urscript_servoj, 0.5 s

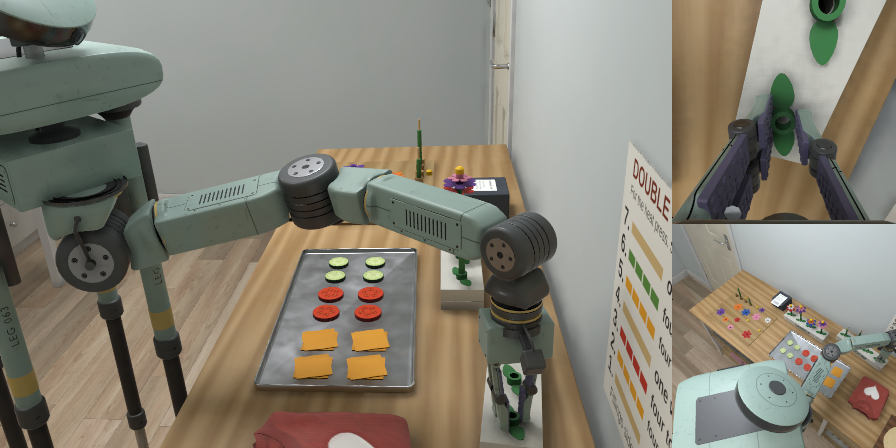R joints -53 102 98 58 76 90 37, 828 271 868, 0 1 -100, 66 75 0, 19. Torso joints 615. Base. Camera 1227 -383 1479, -68 61 -40, 69 72 -7
servoj([-0.9258, 1.7805, 1.7034, 1.0101, 1.3286, 1.5717, 0.6463])
rq_move(215)
set_torso([0.615])
set_base([0.000, 0.000, 0.0000])

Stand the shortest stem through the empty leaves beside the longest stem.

servoj([-0.9241, 1.7803, 1.7036, 1.0062, 1.3279, 1.5741, 0.6481])
rq_move(187)
